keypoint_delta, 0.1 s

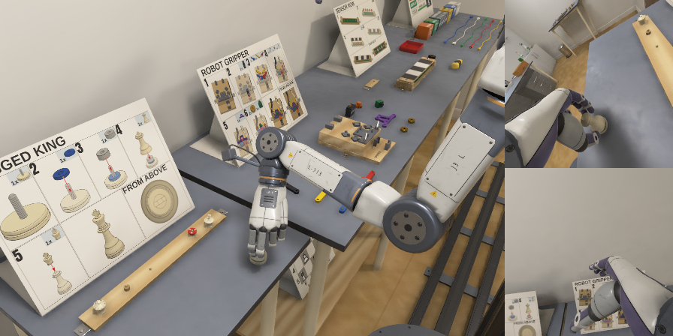R 131 227 1084, -68 66 -32, -53 -15 83, 96, tips 15 -12 123, 21 106 124, 4 106 125, -13 107 122, -28 104 102. L 38 673 685, 1 100 1, 16 -1 99, 34, tips 15 -22 124, 24 -72 126, 6 -71 125, -10 -40 66, -22 -39 60. Camera 719, 2 57 82, 100 -3 0

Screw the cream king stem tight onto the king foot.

R500500500 L500500500500500495501500504t500498500i500502500m500502500r500500500l500500500
